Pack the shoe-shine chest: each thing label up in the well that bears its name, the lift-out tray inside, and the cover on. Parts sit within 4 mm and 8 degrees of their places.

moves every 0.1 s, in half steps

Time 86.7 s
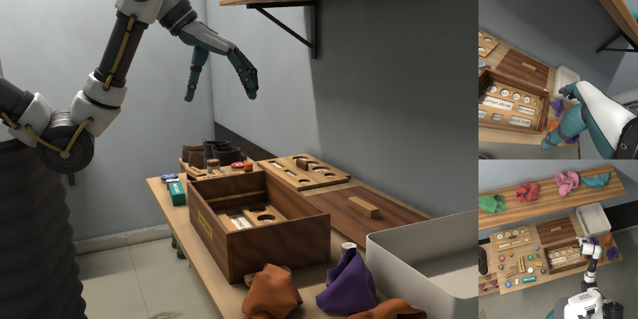C516 R488532476500600500600500506096t515488623i521606624m504606625r487607622l472604602e419547460

R497496503
R499496503
R501498497497502499500
R505502492497502497500
R508504486493504494500
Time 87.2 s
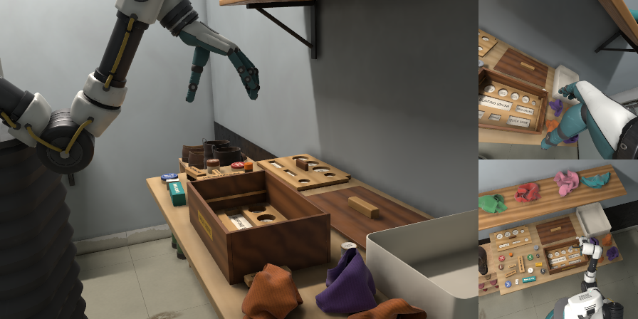C516 R489533475501600499600499505096t515488623i521606624m504606625r487607622l472604602e419547460

R511508479491506493500
R517510470488508492500
R520510463484508491500
R524512455481510488500
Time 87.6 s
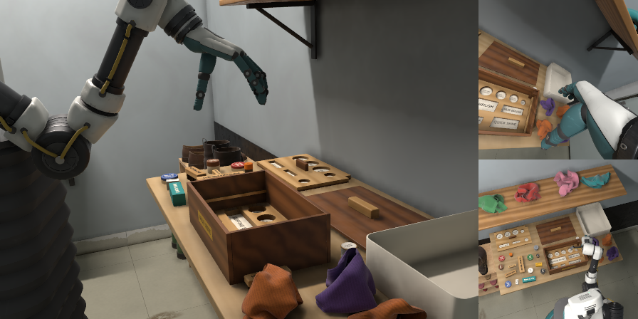C516 R494535468506599490600494500096t515488623i521606624m504606625r487607622l472604602e417549458

R523512449478512487500
R523512440474512486500
R523512431469512486500
R523510423465512485500
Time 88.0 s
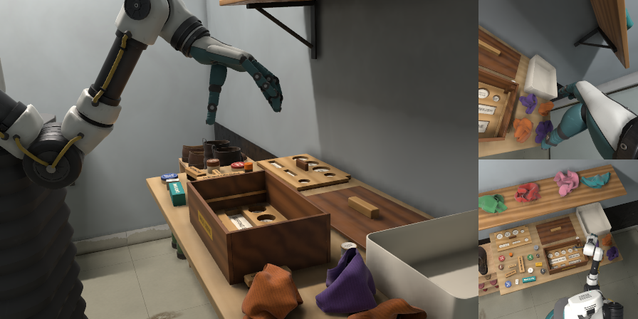C516 R500539454514595470598483493096t515488623i521606624m504606625r487607622l472604602e414553454

R520506418460512483500
R517500415456512485500
R511494410449512485500
R507490410444510487500
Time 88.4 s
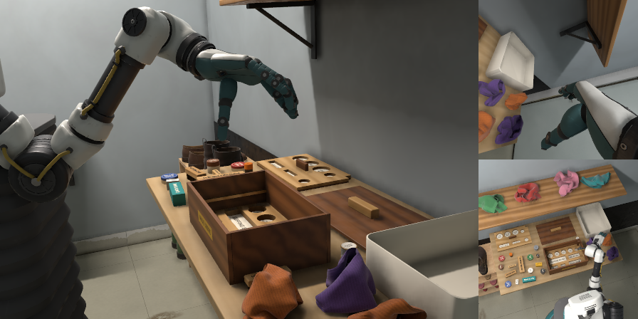C516 R504539433520578440595470492096t515488623i521606624m504606625r487607622l472604602e410557449

R501482410440508488500
R496474416436508490500
R492466422429506492500
R487460432426504496500
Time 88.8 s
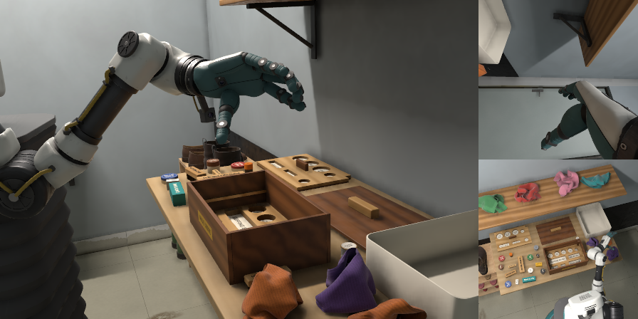C516 R504533413520539410593462504096t515488623i521606624m504606625r487607622l472604602e403562443

R486456445422502497500
R485454461417500501500
R485454478414500504500
R485454495415498506500
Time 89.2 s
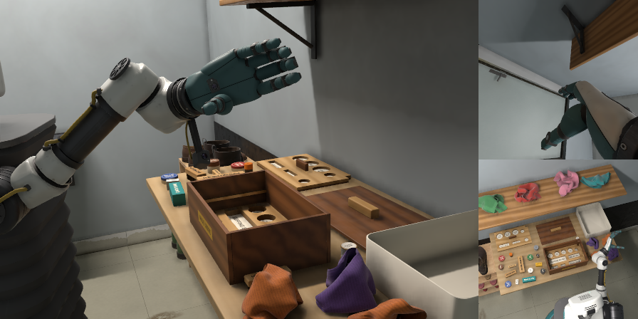C516 R501521403519481404593472524096t515488623i521606624m504606625r487607622l472604602e395566436

R484460515417492507500
R482462532415488508500
R481470548415486508500
R484476559414488511500
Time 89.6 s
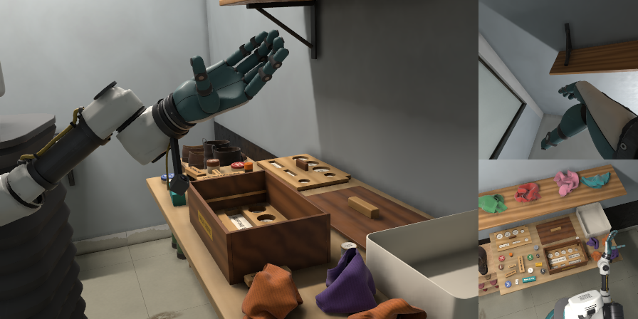C516 R498511410529429435591499541096t515488623i521606624m504606625r487607622l472604602e385568427

R495482566411492512500
R504490569405498510500e490498474
R513508568402502511500e497498486
R518528564401504516500
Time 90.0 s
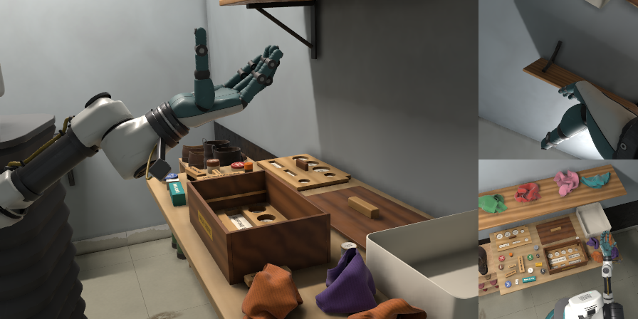C516 R499510427538407496588535531096t515488623i521606624m504606625r487607622l472604602e381569422

R517544556402504517500
R515562541405504521500
R514576527406504522500
R511586511409506525500
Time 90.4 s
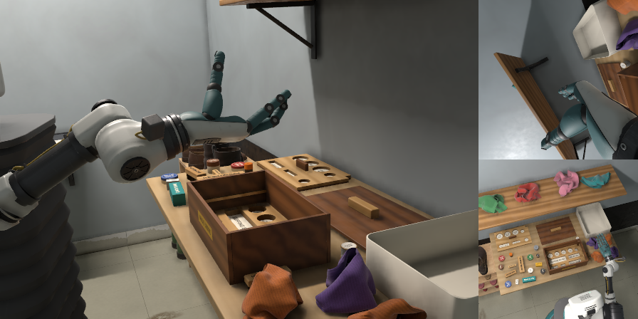C516 R503525438551434555581558494096t515488623i521606624m504606625r487607622l472604602e381568418

R506590493412506527500
R500592478417506529500
R494590462420508532500
R489586448425510532500
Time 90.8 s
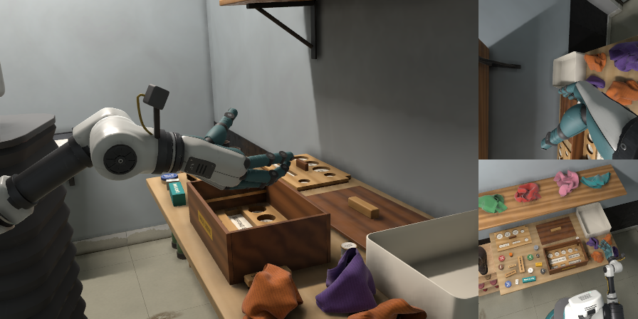C516 R504545435562484577569558457096t515488623i521606624m504606625r487607622l472604602e381567415

R483576438429510533500
R476566430433510533500
R470556426440512533500
R463546424444514534500
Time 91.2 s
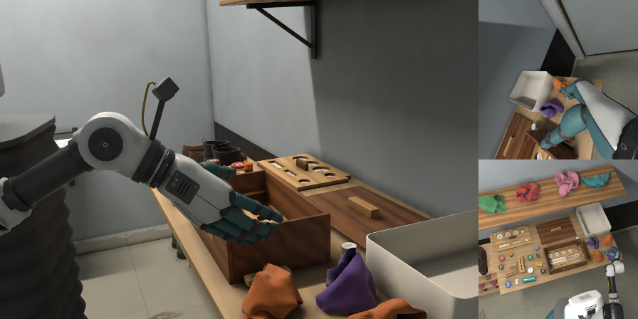C516 R499565417564545563549539422096t515488623i521606624m504606625r487607622l472604602e381566412

R459536426448514532500
R458526428454514532500
R457518431458514531500
R455508438463514527500
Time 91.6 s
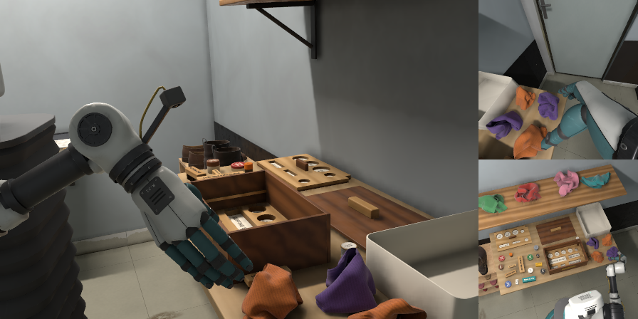C516 R489573399554577534533518407096t515488623i521606624m504606625r487607622l472604602e381566410

R456504444467514525500
R458500452472514523500
R461496459476514522500
R465494464479512518500
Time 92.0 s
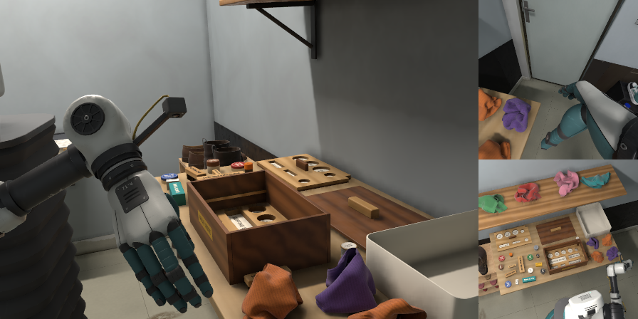C516 R479575387541591511521502402096t515488623i521606624m504606625r487607622l472604602e381565409

R470492471482510515500
R475492478485510512500
R479494484489508511500
R484494491492506507500
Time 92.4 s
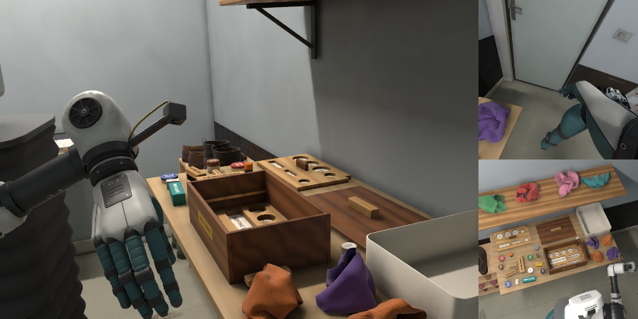C516 R473574380532595498515493401096t515488623i521606624m504606625r487607622l472604602e381565408

R492494495495504504500
hold
hold
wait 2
R499496503
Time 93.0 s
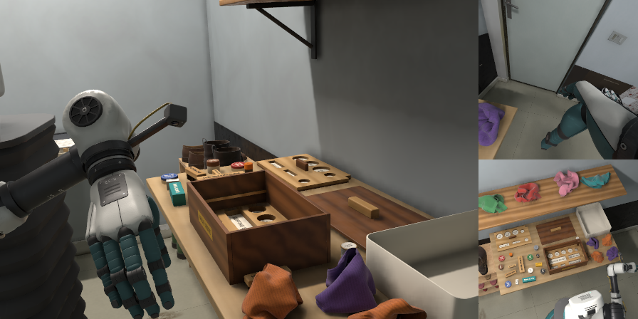C516 R472574379530595495513491401096t515488623i521606624m504606625r487607622l472604602e382565408

R498494505
hold
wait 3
Rr500497501
Ri501500500m501500500r500476499l501488505
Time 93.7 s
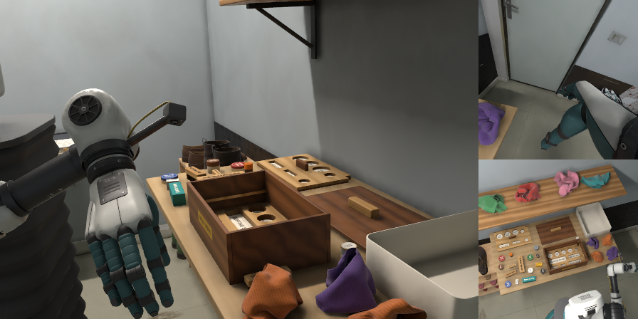C516 R472573379530595495513491401096t515488623i521606624m504606625r488605622l472604602e382565408

Ri502500500m502500500r501442481l504457504
Rr502439455l507437481
Ri502500500r503461449l506449456
Rr501489464l503477457
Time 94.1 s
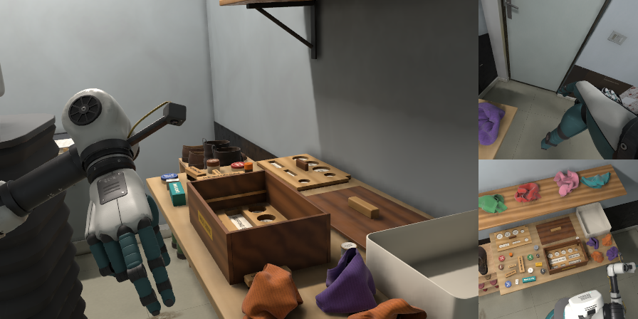C516 R472573379530595495513491401096t515488623i523606624m506606625r489540582l478541586e382565408

Rr501499485l500498474
Rr500500495l500501494
Rl501500498
Rl501500498 B500504501
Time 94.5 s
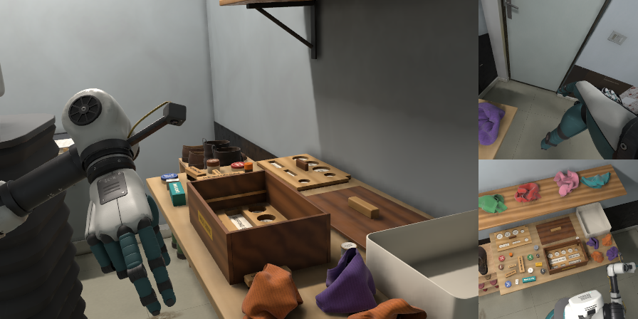C516 R472573380530595495513491401096t515488623i524605624m506606625r490540567l479538562e382565408

B500511503
B501518505
B501525507
B501531508
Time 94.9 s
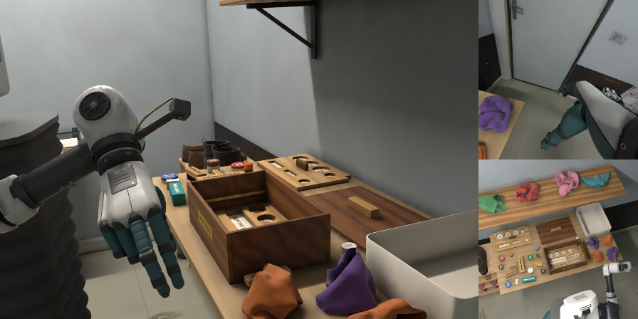C516 R473573390530595496515491402096t515488623i524605624m506606625r490540567l479539560e382565417

B500537510
B500543512
B501549513
B501553514
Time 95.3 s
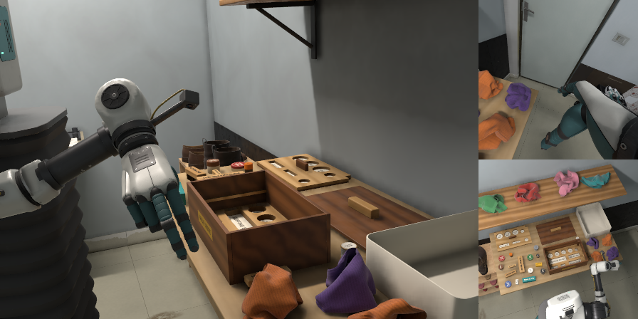C516 R475573414530595497518491402096t515488623i524605624m506606625r490540567l479539560e384565436

B501557515
B501560516
B501563517
B501567518
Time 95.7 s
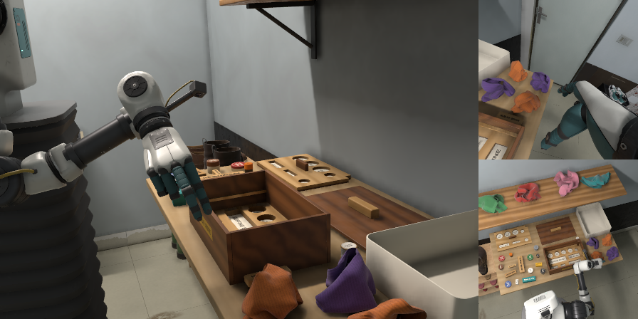C516 R477573447530595498523491403096t515488623i524605624m506606625r490540567l479539560e384565463

B501567519
B500569519
B500569519
B501568518
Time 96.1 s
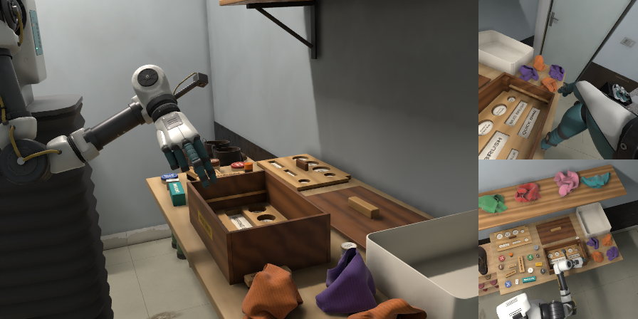C516 R477573484530595500529491405096t515488623i524605624m506606625r490540567l479539560e383565494

R499498498 B501569519
B501566518
B501565518
B501561516
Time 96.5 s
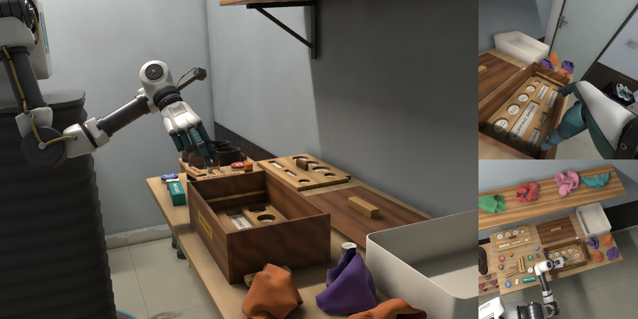C516 R475573519530595502534491406096t515488623i524605624m506606625r490540567l479539560e381565524

B501558515
B501553514
B500548514
B500543512
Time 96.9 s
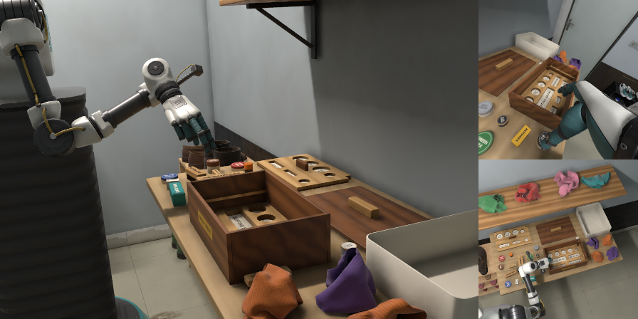C516 R472573547530595503538491408096t515488623i524605624m506606625r490540567l479539560e377565549

B501537510
B501531508
B500525507
B500519505
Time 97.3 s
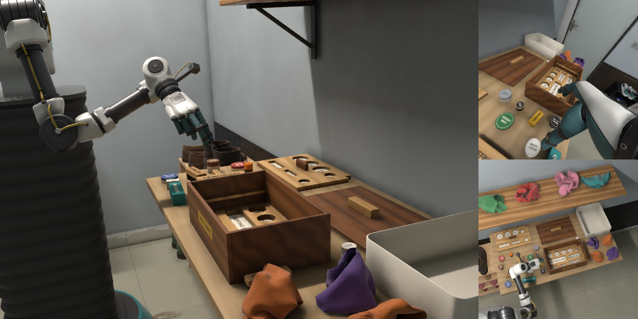C516 R469573562530595504540491409096t515488623i524605624m506606625r490540567l479539560e375565563

B501512503
hold
hold
hold
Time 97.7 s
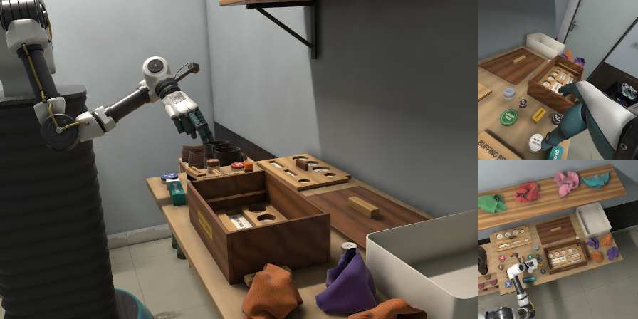C516 R469573564530595504541491409096t515488623i524605624m506606625r490540567l479539560e374565566

hold
hold
hold
hold
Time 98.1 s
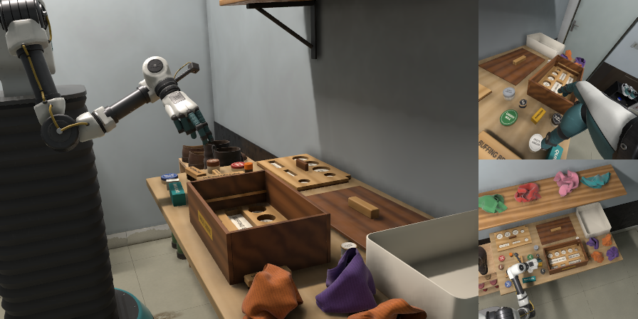C516 R469573565530595504541491409096t515488623i524605624m506606625r490540567l479539560e374565567

hold
hold
hold
R497496497499506498500t500504501i500494501m500495500
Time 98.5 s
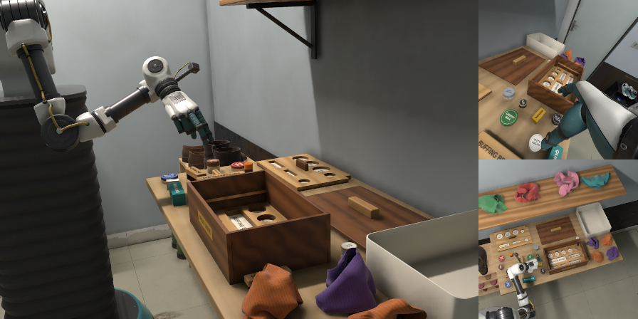C516 R469573564530595504540491409096t515488623i524605624m506606625r490540567l479539560e374565567

R495496493499512498500t500512501i500485501m500488500
R496498491501514497500t500511501i500486501m500488500
R496498489500516496500t500513500i500489500m500488500
R494498485499518496500t500512500i500490500m500488500
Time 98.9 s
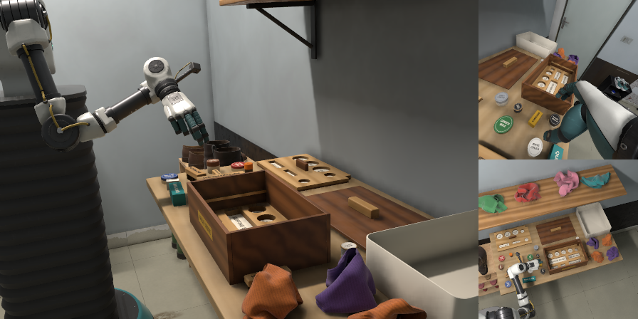C516 R468573562533594501531490405077t515500624i524590626m506593625r490540567l479539560e375565567

R494498485499520496500t500511500i500496500m500489500
R496496482500522496500t500506500i500496500m500495500
R496496482500522496500
R496498484499520496500t500510499i500494499m500496499r500501498l500501498
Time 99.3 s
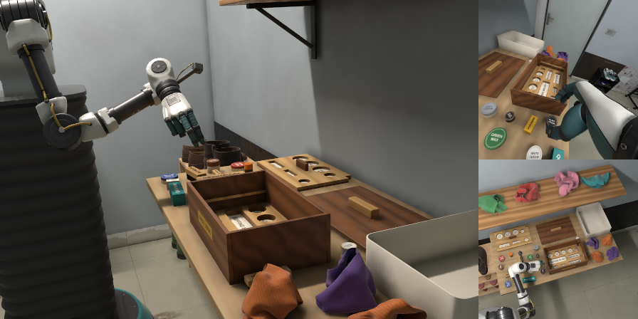C516 R468573558536593496515490402059t515510624i524584626m506584625r490540567l479539560e376565567

R494498485499520496500t500503500i500499500m500498500r500501499l500500499
R494502485499522496500t500510500i500496500m500494500r500501498l500500498
R494506483499522496500t500496500i500502500m501501500r500500501l500500501
R494512485499520496500
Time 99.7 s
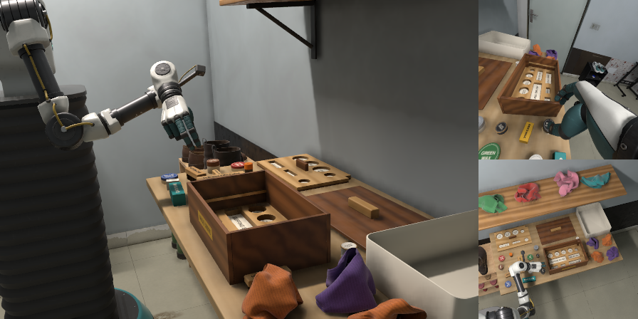C516 R467574554537592489499489401048t515518624i524580625m506580625r490541565l479539558e377564567

R496520484499520496500m500503500
R497530486499520496500t500497500
R496538489497518497500
R494550489497514497500
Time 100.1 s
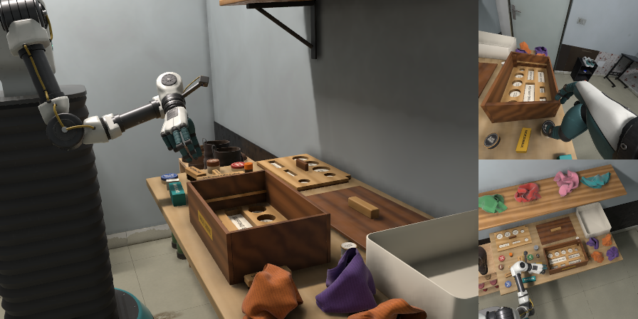C516 R466582549537591481483487402056t515511624i524583625m506583625r490540566l479539560e377565568

R496556491499510498500
R498560494499508498500
R497560497499506498500
R497560499
